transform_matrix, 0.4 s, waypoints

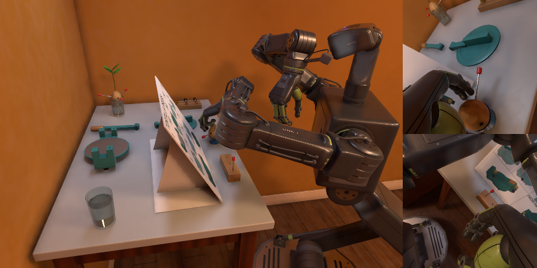R 196 62 192, -35 -20 -91, 67 62 -40, 25, tips 15 27 124, 24 66 125, 7 67 126, -10 40 66, -22 39 60. L 465 -55 53, 1 0 -100, -97 24 -1, 62, tips 15 -8 125, 24 -85 125, 7 -85 126, -10 -40 66, -22 -39 60. Base. Camera 272 882 547, 22 -85 -47, -97 -26 0
right matrix: -0.650 0.674 -0.351 0.196 0.756 0.623 -0.203 0.062 0.082 -0.398 -0.914 0.192; gripper: 0.025; thumb: 0.015 0.027 0.124; index: 0.024 0.066 0.125; middle: 0.007 0.067 0.126; ring: -0.010 0.040 0.066; little: -0.022 0.039 0.060
left matrix: -0.243 -0.970 0.007 0.465 -0.970 0.243 0.002 -0.055 -0.003 -0.006 -1.000 0.053; gripper: 0.062; thumb: 0.015 -0.008 0.125; index: 0.024 -0.085 0.125; middle: 0.007 -0.085 0.126; ring: -0.010 -0.040 0.066; little: -0.022 -0.039 0.060
base: 0.000 0.000 0.000

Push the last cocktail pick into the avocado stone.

right little: -0.021 0.039 0.059
left matrix: -0.235 -0.972 0.000 0.466 -0.972 0.235 -0.005 -0.055 0.005 -0.001 -1.000 0.051; gripper: 0.048; thumb: 0.015 -0.015 0.125; index: 0.024 -0.076 0.125; middle: 0.007 -0.076 0.126
